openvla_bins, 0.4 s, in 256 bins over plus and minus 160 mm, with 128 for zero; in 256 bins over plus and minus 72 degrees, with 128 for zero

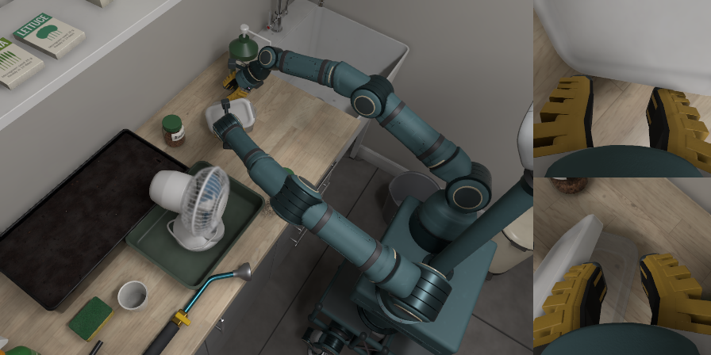R -123 -287 1385, -72 42 56, -24 -90 36, 32. L -122 -145 1364, -7 -3 100, 100 4 7, 47. Camera 1145, 7 -54 -84

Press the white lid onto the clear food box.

137 98 128 146 112 121 106 124 144 136 124 129 133 118
